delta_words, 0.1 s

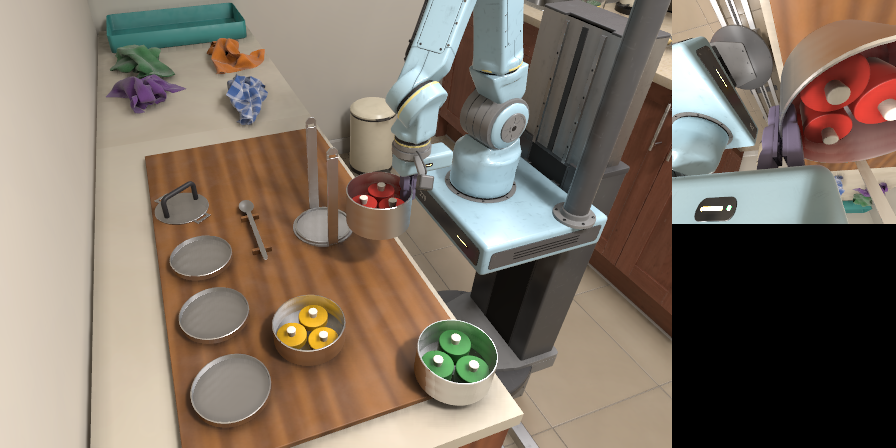R 133 550 782, 1 100 0, -94 0 -35, 2. Base. Camera 1544, 0 62 78, 100 0 0

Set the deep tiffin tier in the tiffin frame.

R right 3 up 16 away 51 tipaway 0 close 2 B500500500
